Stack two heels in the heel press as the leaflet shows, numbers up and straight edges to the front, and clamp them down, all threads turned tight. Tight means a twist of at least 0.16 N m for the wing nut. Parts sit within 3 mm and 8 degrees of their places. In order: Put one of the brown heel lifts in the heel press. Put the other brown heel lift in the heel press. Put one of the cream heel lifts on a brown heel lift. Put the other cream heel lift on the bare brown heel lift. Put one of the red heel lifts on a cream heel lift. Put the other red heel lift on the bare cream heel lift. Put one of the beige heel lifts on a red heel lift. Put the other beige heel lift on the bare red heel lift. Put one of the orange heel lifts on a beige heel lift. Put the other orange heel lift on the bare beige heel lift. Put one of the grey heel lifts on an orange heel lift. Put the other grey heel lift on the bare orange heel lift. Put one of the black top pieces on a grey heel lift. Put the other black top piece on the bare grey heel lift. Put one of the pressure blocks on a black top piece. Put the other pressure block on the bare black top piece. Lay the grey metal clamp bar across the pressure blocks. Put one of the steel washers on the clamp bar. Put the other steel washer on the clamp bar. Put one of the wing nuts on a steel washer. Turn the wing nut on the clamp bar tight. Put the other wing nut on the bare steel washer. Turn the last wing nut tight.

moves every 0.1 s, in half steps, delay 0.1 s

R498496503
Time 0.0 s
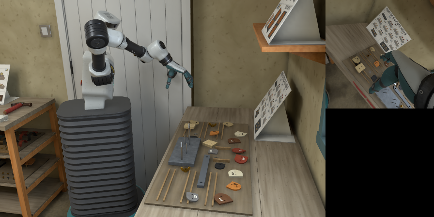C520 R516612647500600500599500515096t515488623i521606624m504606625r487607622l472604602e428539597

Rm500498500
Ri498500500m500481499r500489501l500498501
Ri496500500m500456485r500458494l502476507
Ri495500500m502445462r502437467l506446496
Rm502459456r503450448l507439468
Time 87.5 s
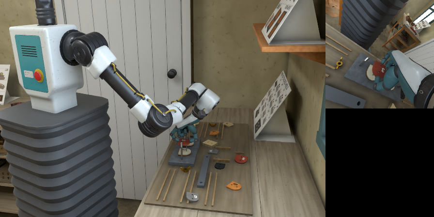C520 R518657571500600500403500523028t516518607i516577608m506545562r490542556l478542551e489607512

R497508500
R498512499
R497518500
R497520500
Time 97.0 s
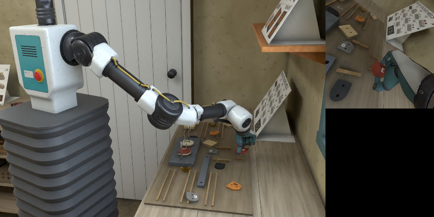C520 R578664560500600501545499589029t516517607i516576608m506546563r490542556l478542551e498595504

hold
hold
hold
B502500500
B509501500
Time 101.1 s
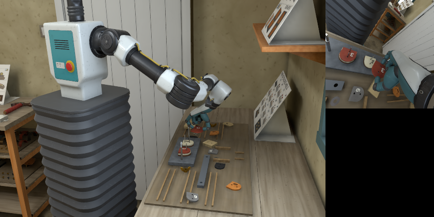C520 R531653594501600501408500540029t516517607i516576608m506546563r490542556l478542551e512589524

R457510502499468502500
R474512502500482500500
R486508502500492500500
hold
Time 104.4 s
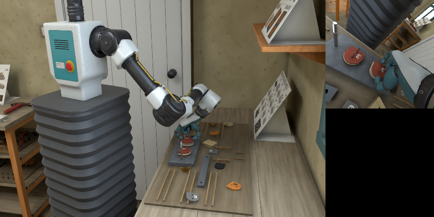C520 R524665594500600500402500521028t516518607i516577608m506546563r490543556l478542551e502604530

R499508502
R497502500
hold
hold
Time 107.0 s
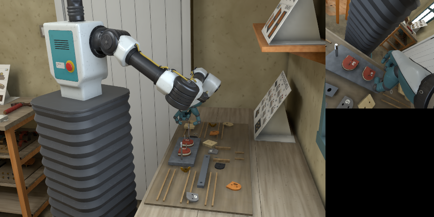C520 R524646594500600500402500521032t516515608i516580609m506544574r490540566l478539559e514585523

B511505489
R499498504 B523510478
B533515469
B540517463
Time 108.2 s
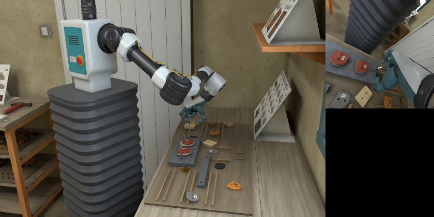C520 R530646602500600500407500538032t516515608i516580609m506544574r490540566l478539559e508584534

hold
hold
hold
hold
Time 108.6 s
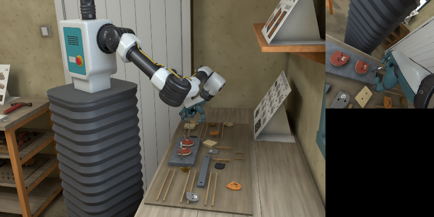C520 R530646603500600500407501537032t516515608i516580609m506544574r490540566l478539559e508586534

hold
R500498503500502500500t500500499i500499498
R508498513500510500500
R519496525498522499500
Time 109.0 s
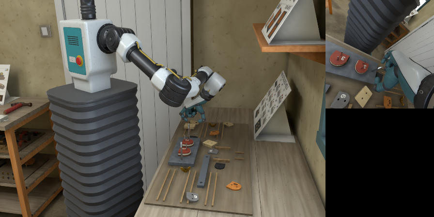C520 R530646603500600500408500539031t516515607i516579608m506544574r490540566l478539559e508586534

R535496541497538500500
R547498552496550499500
R557498565496560499500
R564498572496568499500
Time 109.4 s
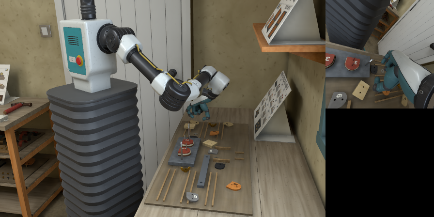C520 R540646614500600497427502569031t516515607i516579607m506544574r490540566l478539559e508594543

R568498577497572500500
R570498578497574500500
R568498577494574501500
R569498575494574501500
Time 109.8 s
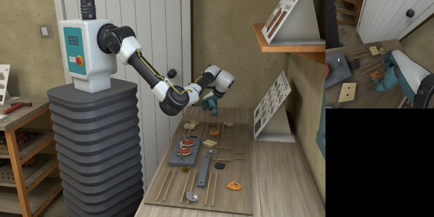C520 R553646628496600495466503594031t516515607i516579607m506544574r490540566l478539559e507602554

R571502577497574500500
R569508575497574500500
R569516575499576502500
R569524575499574502500
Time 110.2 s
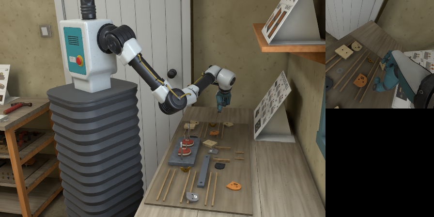C520 R570648646490599497527506596031t516515607i516579607m506544574r490540566l478539559e506611580

R564534569497568500500
R558542563497562500500
R544546548500550500500
R530546531500536500500
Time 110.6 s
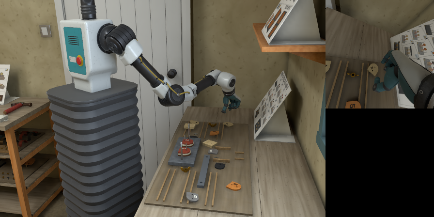C520 R582656658486599501562508578031t516515607i516579607m506544574r490540566l478539559e505610596

R516542516500520497500
R508532506500510497500
R502516501
hold
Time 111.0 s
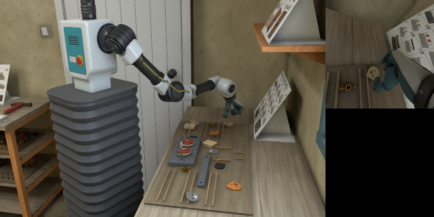C520 R585664662486599503572508568031t516515607i516579607m506544574r490540566l478539559e505608605

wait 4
R496496499
hold
hold
R497496498
hold
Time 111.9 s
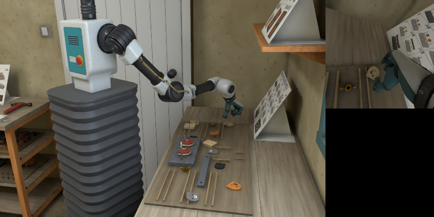C520 R585665662487599503573508568031t516515607i516579607m506544574r490540566l478539559e505608605

hold
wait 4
R494518501501498498500
R493540500
R490544500503498500500
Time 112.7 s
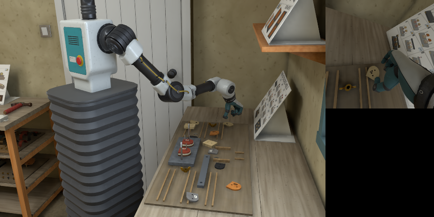C520 R585666661487599503572507569031t516515607i516579607m506544574r490540566l478539559e505608605

R493532503
R493518503
R494508501
hold
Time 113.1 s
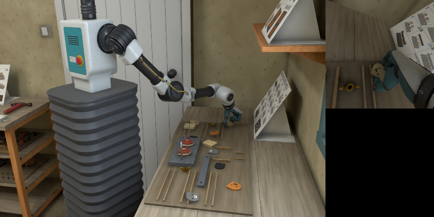C520 R584674662487599504572506570031t516515607i516579607m506544574r490540566l478539559e504608606

hold
hold
Rt500505499i500495500
hold
Rt500505499i500495500
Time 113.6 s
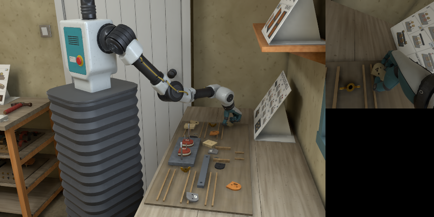C520 R584675662487599504572506570028t516517607i516576607m506544574r490540566l478539559e504608606

Rt500501500i500499500
Rt500503500i500496499m500500498r500500498l501500499
Rt501504499i501495498m500500497r500500497l501500497
Rm500500497
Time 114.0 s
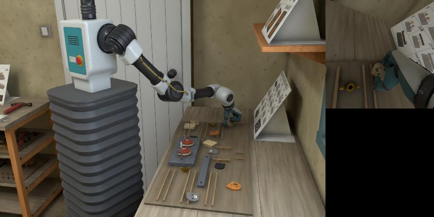C520 R584675662487599504572506570027t516518607i516576608m506544573r490540565l479539559e504608606

Rt500505499i501494499m500500497r500500497l501500497
Rm500500497r500500497
R497496500m500500497l500500498
Ri501494498m500500497r500500497l500500498
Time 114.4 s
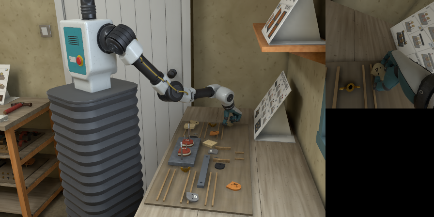C520 R584675662487599504572506570027t516518607i516576608m506544568r490540561l479539555e504608606

hold
Rm500500497r500501497l500501498
hold
Rm500500497l500501498
R497494500
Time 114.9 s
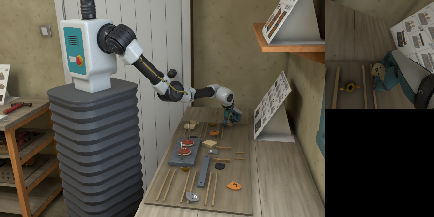C520 R584675662487599504572506570027t516518607i516576608m506544565r490541558l479540553e504608606

R497490500m500501498r500501499l500501499
R498486499
R498482499
R497476498r499501499
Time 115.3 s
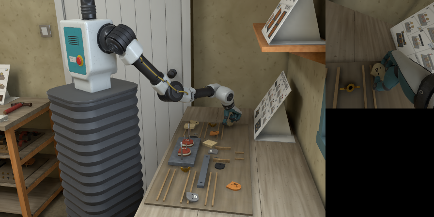C520 R584673662487599504572506570028t516518607i517576608m506545562r490542557l478541551e504608606

R496462499
R490446493500502500500
R483430483500506500500
R470422467498514499500
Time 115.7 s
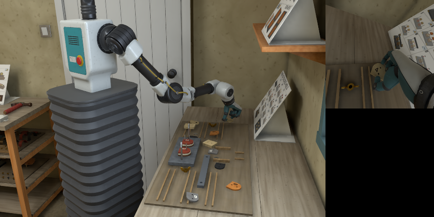C520 R584667661488599504572506569028t516518607i517576608m506545562r490542556l478541551e503609603

R456420452500520497500
R440426439500524497500
R431438427497530498500
R424450420497534498500
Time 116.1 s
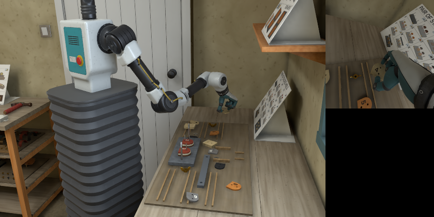C520 R575651652490599505581505559028t516518607i517576608m506545562r490542556l478541551e496617589

R420464415497536498500
R417476413497536498500
R417484410497536498500
R417492410495536497500
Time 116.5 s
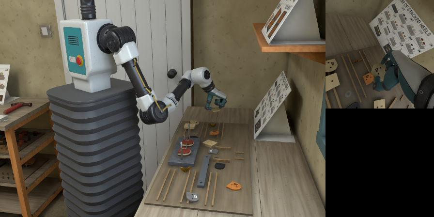C520 R559643634494600505593503536028t516518607i517576608m506545562r490542556l478541551e484621571

R417498410494538498500
R417500413496538499500
R417504413496538499500
R419512414494536498500
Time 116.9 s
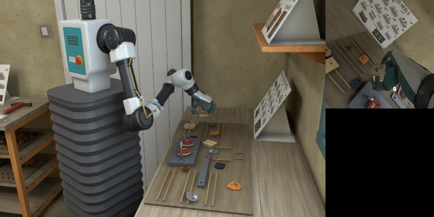C520 R542642615498600504600502510028t516518607i517576608m506545562r490542556l478541551e469621553

R427524422494532498500
R440536436496528499500
R454544453496522499500
R469546471497514500500
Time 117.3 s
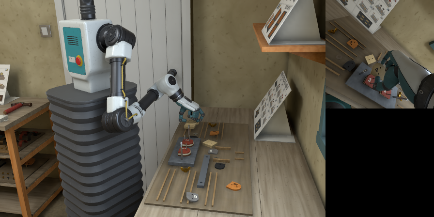C520 R525648596500600501599500484028t516518607i517576608m506545562r490542556l478541551e446616542

R486540488497506500500
R497528498
R499514502
hold
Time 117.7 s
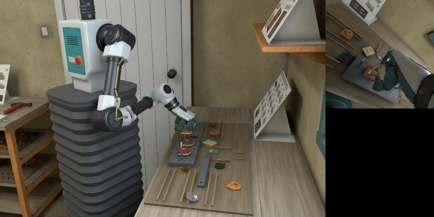C520 R523655593500600500598500479028t516518607i517576608m506545562r490542556l478541551e442615542

hold
hold
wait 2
R503498507
hold
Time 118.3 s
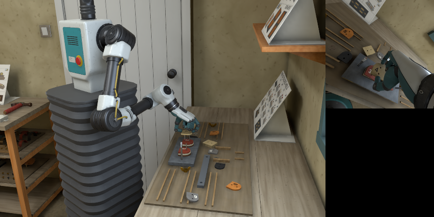C520 R523656593500600500598500480028t516518607i517576608m506545562r490542556l478541551e441615542

R501498506
hold
hold
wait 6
R499498504500502500500
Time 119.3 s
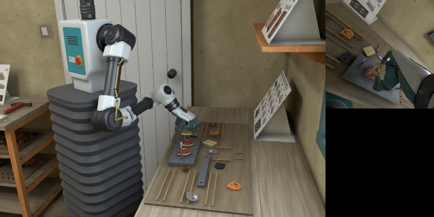C520 R523656594500600500598500480028t516518607i517576608m506545562r490542556l478541551e442616543

R499500504500504500500
R499504504500504500500
R500506503
R500506503
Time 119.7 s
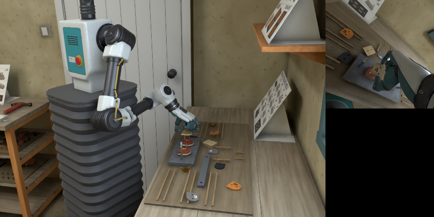C520 R523657594500600500597500477028t516518607i517576608m506545562r490542556l478541551e441616544

R500508503
R500510503
R500510503
R499514504
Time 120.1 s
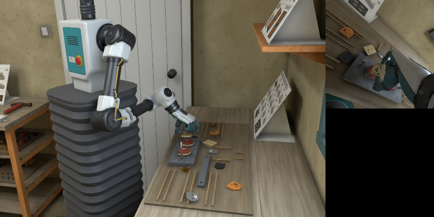C520 R523659594500600500597500477028t516518607i517576608m506545562r490542556l478541551e441616544

R498520503
R498524503
R500522503
R500516503
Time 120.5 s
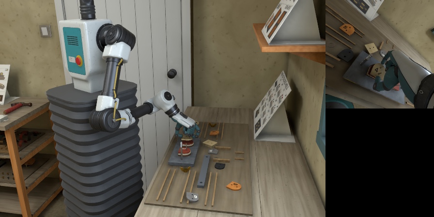C520 R523663594500600500597500477028t516518607i516576608m506545562r490542556l478541551e439616545

R500508503
hold
hold
hold
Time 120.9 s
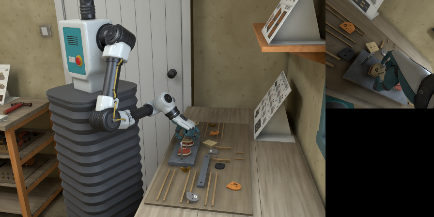C520 R523665594500600500597500477028t516518607i516576608m506545562r490542556l478541551e439617545

Rt500503499i500497499
Rt501500500i500499500
Rt499498501i500502500
Rt499495503i499504503
Rt499493506i499508507m500499503r500499502l500499501
Rt499495505m500499506r501497503l500499504
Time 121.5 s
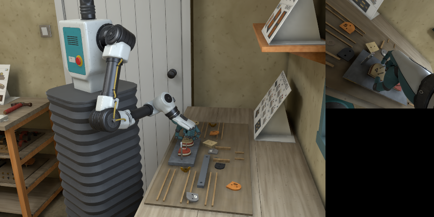C520 R523665594500600500597500477031t515516608i516578608m506545562r490542556l478541551e439617545

Rt500498503i500503504r500499506l500499503
Rt500499502i500500501m500500506r500499504l501499505
Rm500500506r500500503
R499494504r500500502l500500503
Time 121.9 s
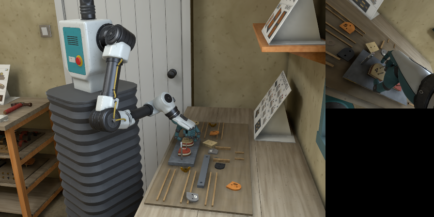C520 R523665594500600500597500477038t515511613i515584615m506544569r490540561l478540555e439617545

R499488504m500500503r500500502l500500502
R499484502r500500502
R499472502r500500502
R500454503r500500502l501500501
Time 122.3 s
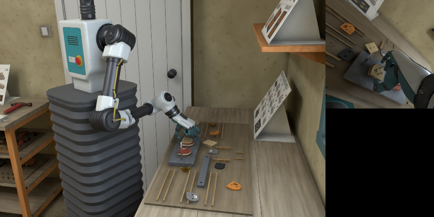C520 R523664594500600500597500477038t515510614i515583615m506544574r490540564l478540558e439617545

R504432512500498500500
R508412527502492501500
R513402551503484502500
R519406577504476505500
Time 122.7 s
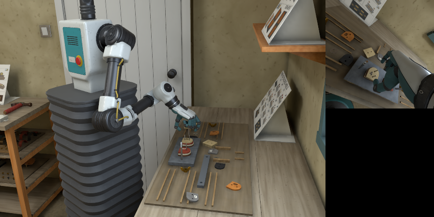C520 R524650596500600501598500480038t515510614i515583615m506544574r490540566l479540559e443617545

R525420600505470506500
R531436617505466506500
R532456622507462507500
R531474627507460507500
